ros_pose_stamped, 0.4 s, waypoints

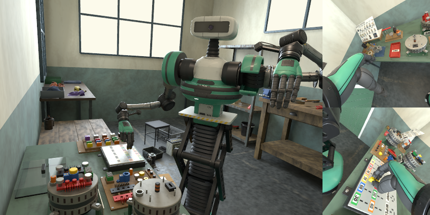R 229 -349 64, 6 8 -100, 58 81 10, 2, tips 15 39 123, 24 55 125, 6 55 125, -10 43 56, -22 42 51. L 379 330 439, 0 0 -100, -100 0 0, 96, tips 15 12 123, 21 -106 124, 4 -106 125, -13 -107 122, -28 -104 102. Base. Camera 1162 345 554, -86 -46 -22, -49 87 6
right_pose: {position: {x: 0.2294, y: -0.3488, z: 0.0635}, orientation: {x: 0.307, y: 0.950, z: 0.046, w: 0.016}}
right_gripper: {position: 0.0016}
right_thumb: {thumb_x: 0.0154, thumb_y: 0.0386, thumb_z: 0.1229}
right_index: {index_x: 0.0238, index_y: 0.0552, index_z: 0.1252}
right_middle: {middle_x: 0.0063, middle_y: 0.0553, middle_z: 0.1246}
right_ring: {ring_x: -0.0099, ring_y: 0.0426, ring_z: 0.0561}
right_little: {little_x: -0.0220, little_y: 0.0418, little_z: 0.0507}
left_pose: {position: {x: 0.3785, y: 0.3305, z: 0.4395}, orientation: {x: -0.707, y: 0.707, z: -0.001, w: 0.001}}
left_gripper: {position: 0.0960}
left_thumb: {thumb_x: 0.0151, thumb_y: 0.0120, thumb_z: 0.1231}
left_index: {index_x: 0.0211, index_y: -0.1057, index_z: 0.1242}
left_middle: {middle_x: 0.0040, middle_y: -0.1062, middle_z: 0.1253}
left_ring: {ring_x: -0.0125, ring_y: -0.1069, ring_z: 0.1215}
left_little: {little_x: -0.0281, little_y: -0.1044, little_z: 0.1022}
base: {forward: 0.0000, left: 0.0000, turn_left: 0.000}

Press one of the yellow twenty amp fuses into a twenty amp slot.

right_pose: {position: {x: 0.2291, y: -0.3486, z: 0.0485}, orientation: {x: 0.308, y: 0.950, z: 0.046, w: 0.015}}
right_gripper: {position: 0.0000}
right_thumb: {thumb_x: 0.0243, thumb_y: 0.0888, thumb_z: 0.0847}
right_index: {index_x: 0.0166, index_y: 0.0262, index_z: 0.1082}
right_middle: {middle_x: 0.0038, middle_y: 0.0293, middle_z: 0.1066}
right_ring: {ring_x: -0.0100, ring_y: 0.0425, ring_z: 0.0560}
right_little: {little_x: -0.0216, little_y: 0.0418, little_z: 0.0505}
left_pose: {position: {x: 0.3792, y: 0.3300, z: 0.4394}, orientation: {x: -0.707, y: 0.707, z: -0.001, w: 0.000}}
base: {forward: 0.0001, left: 0.0000, turn_left: 0.000}
